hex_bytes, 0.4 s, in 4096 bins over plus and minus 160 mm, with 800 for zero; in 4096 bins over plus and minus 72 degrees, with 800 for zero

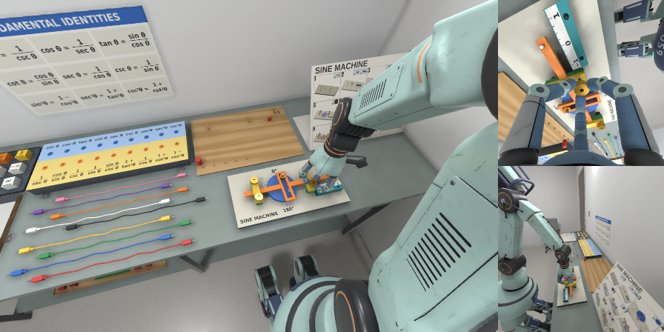R 203 550 301, -9 99 -7, -60 -11 -80, 19, tips 0 -17 147, 16 9 146, -16 8 146. Base. Camera 635, 0 84 55, 100 0 0

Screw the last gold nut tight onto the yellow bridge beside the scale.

8007F2854800800800F86800800800800800800800800800800800800
